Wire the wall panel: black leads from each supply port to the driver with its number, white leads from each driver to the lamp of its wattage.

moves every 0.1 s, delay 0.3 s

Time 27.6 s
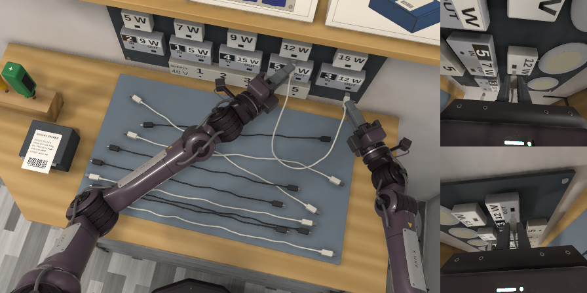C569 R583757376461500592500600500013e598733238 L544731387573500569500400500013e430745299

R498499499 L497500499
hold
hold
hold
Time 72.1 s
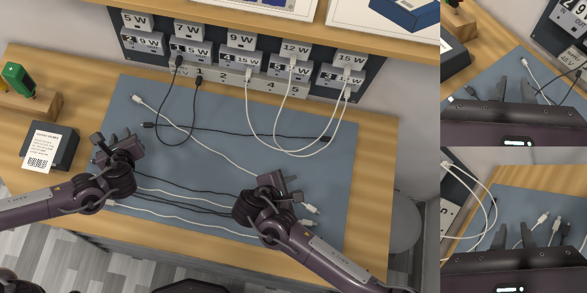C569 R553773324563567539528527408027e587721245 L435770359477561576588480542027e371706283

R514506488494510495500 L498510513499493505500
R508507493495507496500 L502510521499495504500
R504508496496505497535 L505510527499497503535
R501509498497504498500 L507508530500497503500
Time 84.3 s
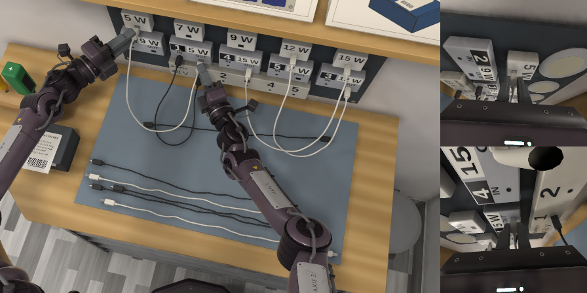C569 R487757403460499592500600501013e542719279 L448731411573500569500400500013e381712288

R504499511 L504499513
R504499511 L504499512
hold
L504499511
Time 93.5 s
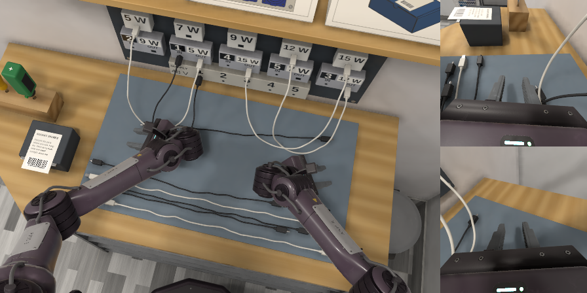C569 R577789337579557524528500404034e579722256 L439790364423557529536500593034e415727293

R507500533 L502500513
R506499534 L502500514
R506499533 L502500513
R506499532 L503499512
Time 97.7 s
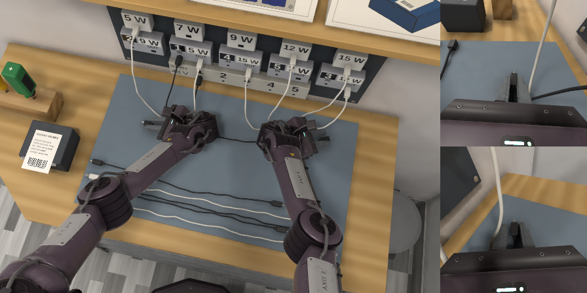C569 R578797368579557522527500404020e547715281 L450796378423557529535500594013e444719298

hold
hold
R500499498500500501480
hold
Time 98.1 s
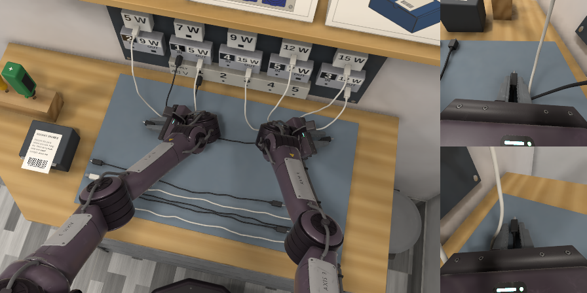C569 R578797368579557522527500404020e547716281 L450796377423557529535499594013e444719298

hold
hold
hold
hold
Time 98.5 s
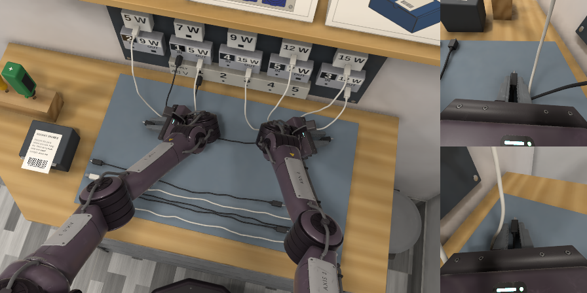C569 R578797368579557522527500404014e547715281 L450796378423557529535499594013e444719298

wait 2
R500496497e497497501 L499496497e504497499
R500490497e497491501 L499489497e504490499
R500482497e495484501 L499482497e505482500
R499480496e494481502 L499480497e507479500
R499484496e494485502 L498485497e507483500
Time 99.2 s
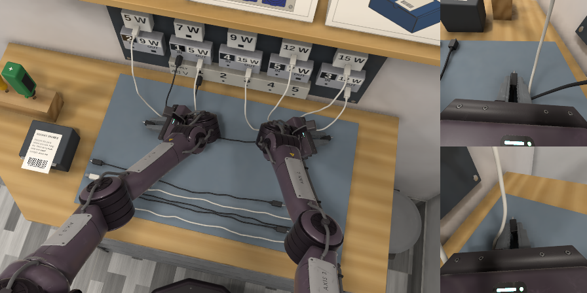C569 R578796368579557522527500404013e547714281 L450795377423557529535500594013e444718298

Re494493502 Le507491500
hold
hold
hold
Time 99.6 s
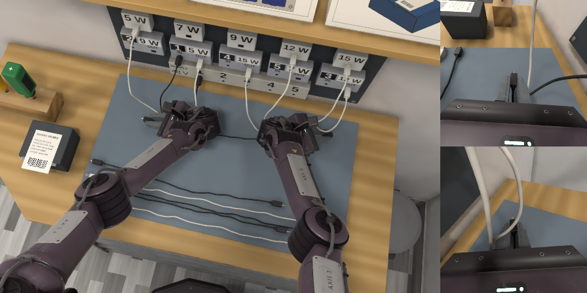C569 R578789368579557522527500404013e547708281 L450788377423557529535499594013e444712298

hold
L498497497
hold
hold
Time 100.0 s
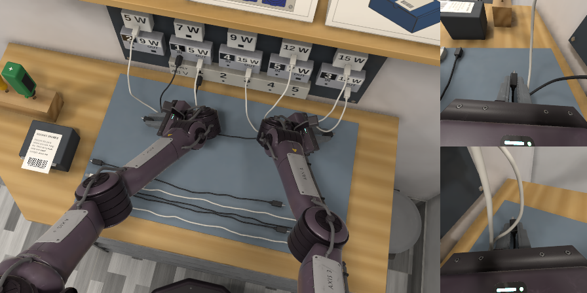C569 R578790368579557522527500404013e547708281 L450789378423557529535500594013e444712298

hold
hold
R498498493500499500500 L499498495500501500500
R496497486501498500500 L498498491500502500500
R495497476501497500500 L497498484500504500500
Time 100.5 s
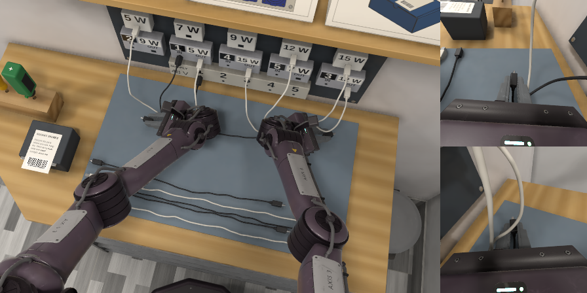C569 R578790368579557522527500404013e547708281 L450789377423557529535500594013e444712298

R492497468501495501500 L497497479500506500500
R490497462501494502500 L496498475500507500500
R489497458501494501500 L496498473500508500500
R488497458502494501500 L496498472500508500500
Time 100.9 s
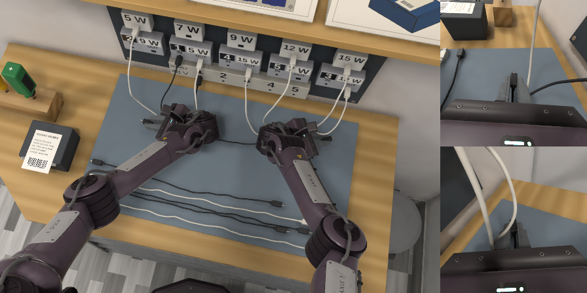C569 R576789361578557526531501405013e564712272 L450788373425557533539500592013e431717297

R487498459502494501500 L496499473500508500500
R486497461501494502500 L496498476500509500500
R484496466501493502500 L497496479500510500500
R480491477502491502500 L497492484500512500500
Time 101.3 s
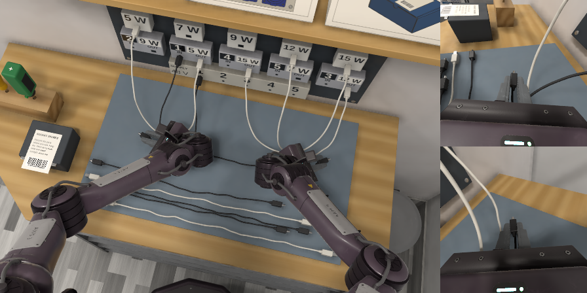C569 R571788343573558535540505408013e579712260 L449788361429557542551499586013e415721293

R475487488503489502500 L497487490499514500500
R470482499503488503500 L498482497499515500500
R466479506503487503500 L498479501500517500500
R464478510503486503500 L498478503500518500500
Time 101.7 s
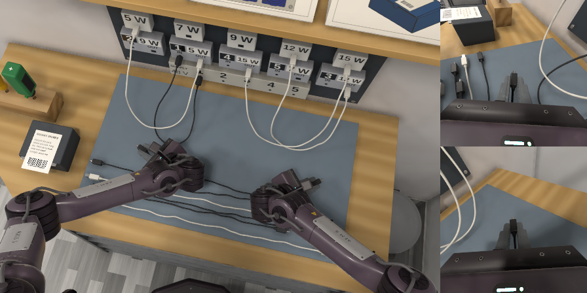C569 R563785330566560546551509415013e587708255 L448785353438557554565499576013e403718291

R464478510503486503500 L498478503500518500500
R464479511503486503500 L497478503500518500500
R463483513503486503500 L495479504500518500500
R462489518503486504500 L491480508500518500500
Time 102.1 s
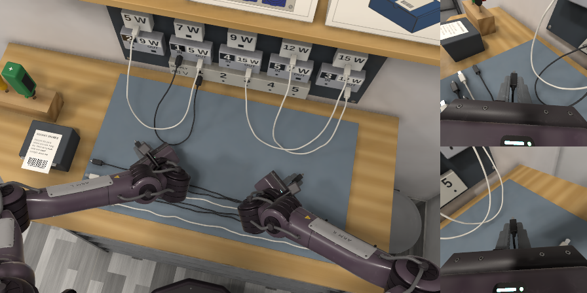C569 R548776333552560561567515427013e588701261 L447776354454558568583500556013e391708294

R459496523503486504500 L486482513500518500500e476450508
R458503528503486503500 L480485516500518500500e476447503
R457508531503486503500 L476486518500518500500e476452495
R456510532503486504500 L474486519500518500500e474462485
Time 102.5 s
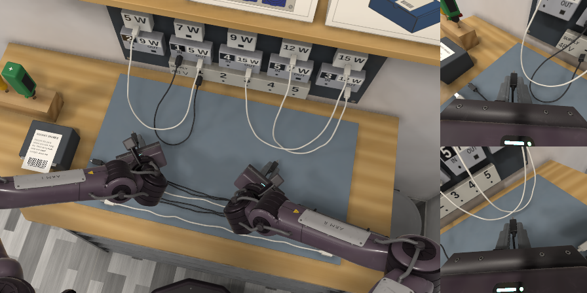C569 R531770340534559573580522444013e583693271 L444767357475557578595500531013e379690297

R457510532504486504500 L475485518500518500500e471479473
R460509531503486504500 L477486518500517500500e473492469
R464507531503487503500 L480487520500516500500e481493476
R475507531502491503500 L489490526500513500500e493495491
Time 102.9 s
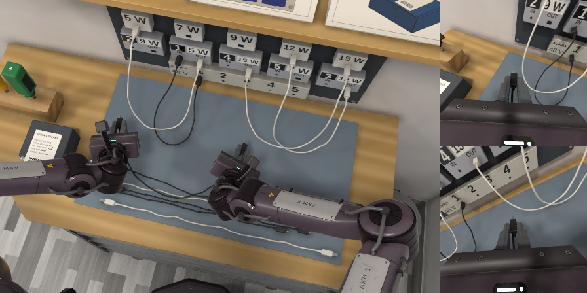C569 R514774352518557580588527461013e572689281 L435762364494558581600500507013e371675294

R487504531501494502500 L499493532500508500500
R498502530 L507496537500504500500
R505501529500499501500 L512498539
R507500528 L514499539
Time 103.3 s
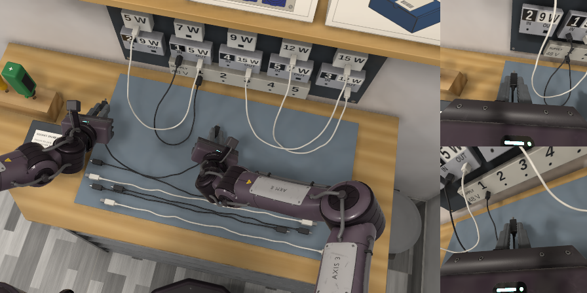C569 R497778368499554584592533479013e556688289 L426756376515558580598500482013e363671284

R507498527 L514498536
R506498524 L514498531
R506498521 L514498525e524501521
R505499517 L515497518
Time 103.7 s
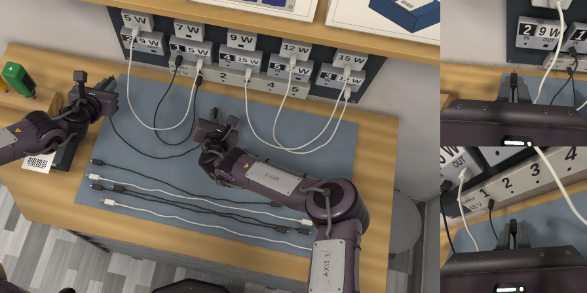C569 R498779382497554584592534481013e551690289 L430756394517558580598500480013e372673295

R505499513 L514497512
R503498508 L511499507
R503498504 L507499503
hold
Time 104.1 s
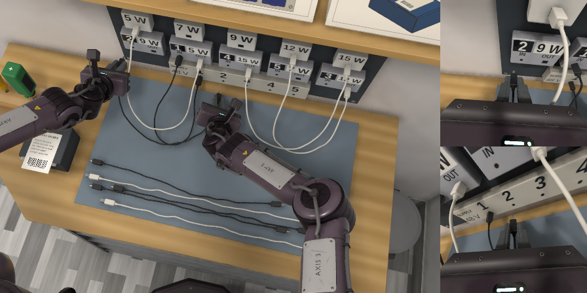C569 R500779391497554584592534481013e547692290 L436756404517558580598499480013e379673301

hold
L501499499
hold
R501499499
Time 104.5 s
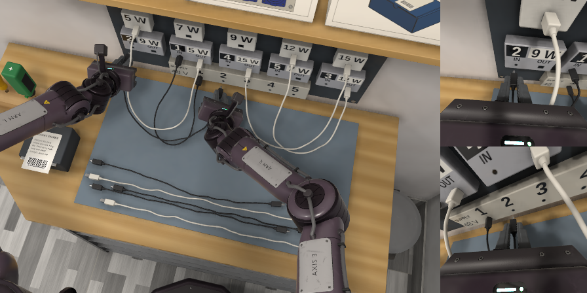C569 R501778394497554584592534481013e545693290 L439756407516558580598500480013e382674304

hold
hold
hold
L501498498
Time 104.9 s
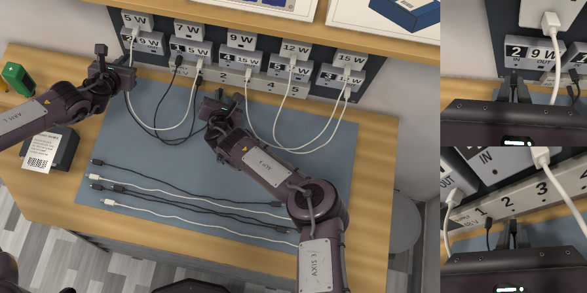C569 R501779394497554584592534481013e545693290 L439756407516558580598500480013e382674304

R502499499 L502499499
hold
R501499498
hold
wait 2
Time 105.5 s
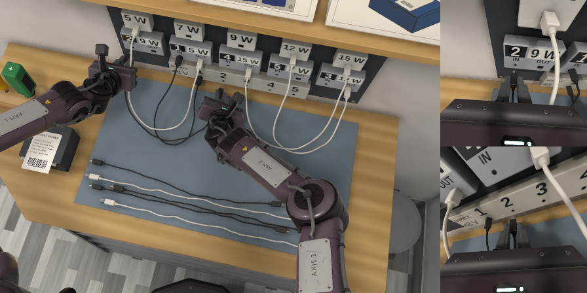C569 R501779394497554584592534481013e545693289 L439756407516558580598500480013e382674304

R502498503 L502498502
R504498507 L504498505
R504499506 L504499505
R503499504 L502499504
R501498503 L502498503
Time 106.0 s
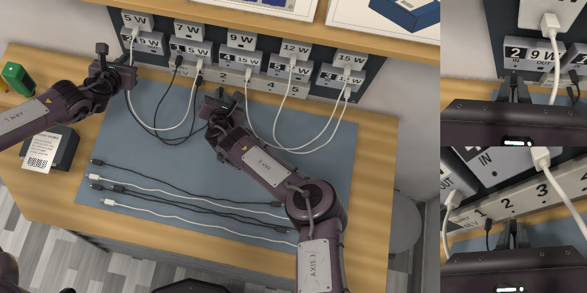C569 R502778396497554584592534481013e544694289 L440756409516558580598500480013e383674305

R501498503 L502498503
R502498504 L501498504
R502498504 L502498505
R502498503
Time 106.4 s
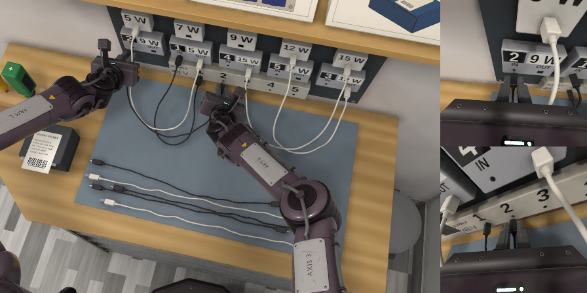C569 R502779398498554584592534481013e542695289 L440756411516558580598500480013e385675306

L501498503
hold
hold
R502499505 L502498506
